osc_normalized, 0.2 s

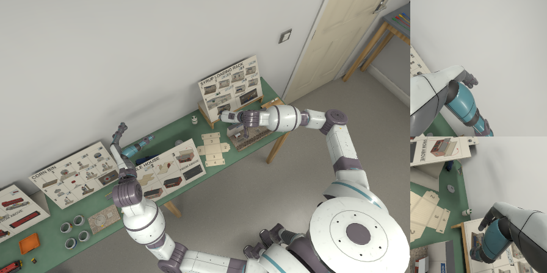R 759 -228 1081, 32 -35 -88, 82 57 7, 32, tips 21 22 153, 21 94 155, 9 54 92. L 790 281 1525, 38 -92 -10, -91 -39 15, 119, tips 21 14 152, 30 -130 154, 6 -130 154. Base. Camera 257 333 2392, 35 -26 -90, -65 -76 -4

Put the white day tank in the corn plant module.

[0.222, 0.132, 0.083, -0.018, -0.008, -0.073, 0.47, 0.000, 0.000, 0.000, 0.000, 0.000, 0.000, 0.000, 0.000, 0.000, 0.000, 0.000, 0.000, 0.000, 0.000, 0.000, -1.00, 0.000, 0.000, 0.000, 0.000, 0.000, 0.000, 0.000, 0.000, 0.000, 0.000, 0.000, 0.000]
